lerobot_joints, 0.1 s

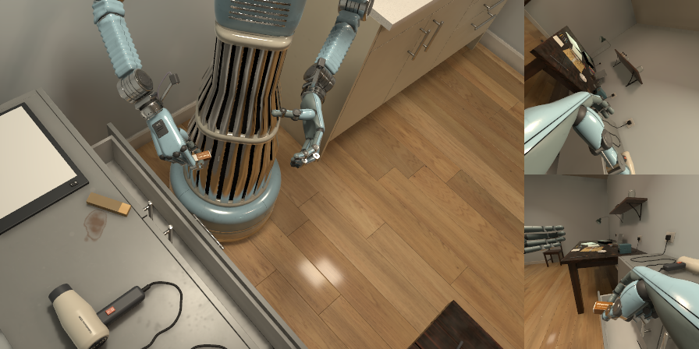R joints -4 45 -29 102 83 -26 -7, 376 -108 562, -23 59 -77, 93 36 -1, 0, tips 17 72 127, 16 104 127, 7 69 67, -10 65 58, -22 62 51. L joints -28 22 -22 118 46 10 63, 378 105 715, 45 -89 12, -89 -44 10, 108, tips 16 -23 126, 25 -155 127, 7 -155 127, -11 -156 122, -28 -156 103. Torso joints 528. Camera 1135 -75 1709, -53 10 -84, -5 99 16
{"right_j1.pos": -3.7, "right_j2.pos": 45.0, "right_j3.pos": -29.0, "right_j4.pos": 102.4, "right_j5.pos": 83.4, "right_j6.pos": -26.1, "right_j7.pos": -7.4, "right_grip.pos": 0, "right_thumb_x.pos": 16.5, "right_thumb_y.pos": 71.6, "right_thumb_z.pos": 126.8, "right_index_x.pos": 16.4, "right_index_y.pos": 104.4, "right_index_z.pos": 127.2, "right_middle_x.pos": 7.4, "right_middle_y.pos": 68.6, "right_middle_z.pos": 66.7, "right_ring_x.pos": -9.6, "right_ring_y.pos": 65.0, "right_ring_z.pos": 57.6, "right_little_x.pos": -22.1, "right_little_y.pos": 62.2, "right_little_z.pos": 51.2, "left_j1.pos": -28.2, "left_j2.pos": 22.3, "left_j3.pos": -22.3, "left_j4.pos": 118.1, "left_j5.pos": 45.8, "left_j6.pos": 9.8, "left_j7.pos": 62.9, "left_grip.pos": 100, "left_thumb_x.pos": 16.1, "left_thumb_y.pos": -22.9, "left_thumb_z.pos": 126.3, "left_index_x.pos": 24.9, "left_index_y.pos": -155.3, "left_index_z.pos": 127.3, "left_middle_x.pos": 6.5, "left_middle_y.pos": -155.1, "left_middle_z.pos": 127.3, "left_ring_x.pos": -11.4, "left_ring_y.pos": -155.8, "left_ring_z.pos": 122.5, "left_little_x.pos": -28.0, "left_little_y.pos": -155.7, "left_little_z.pos": 103.1, "t1.pos": 528.1}

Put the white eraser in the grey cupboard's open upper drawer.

{"right_j1.pos": -3.9, "right_j2.pos": 45.3, "right_j3.pos": -28.5, "right_j4.pos": 103.4, "right_j5.pos": 82.7, "right_j6.pos": -26.2, "right_j7.pos": -6.5, "right_grip.pos": 0, "right_thumb_x.pos": 16.6, "right_thumb_y.pos": 78.5, "right_thumb_z.pos": 124.5, "right_index_x.pos": 17.6, "right_index_y.pos": 95.8, "right_index_z.pos": 126.1, "right_middle_x.pos": 7.4, "right_middle_y.pos": 68.3, "right_middle_z.pos": 66.0, "right_ring_x.pos": -9.8, "right_ring_y.pos": 65.4, "right_ring_z.pos": 57.5, "right_little_x.pos": -21.3, "right_little_y.pos": 61.8, "right_little_z.pos": 51.3, "left_j1.pos": -28.3, "left_j2.pos": 22.3, "left_j3.pos": -22.1, "left_j4.pos": 119.0, "left_j5.pos": 46.6, "left_j6.pos": 9.5, "left_j7.pos": 61.9, "left_grip.pos": 100, "left_thumb_x.pos": 16.1, "left_thumb_y.pos": -22.9, "left_thumb_z.pos": 126.3, "left_index_x.pos": 24.9, "left_index_y.pos": -155.3, "left_index_z.pos": 127.3, "left_middle_x.pos": 6.5, "left_middle_y.pos": -155.1, "left_middle_z.pos": 127.3, "left_ring_x.pos": -11.4, "left_ring_y.pos": -155.8, "left_ring_z.pos": 122.5, "left_little_x.pos": -28.0, "left_little_y.pos": -155.7, "left_little_z.pos": 103.1, "t1.pos": 503.1}
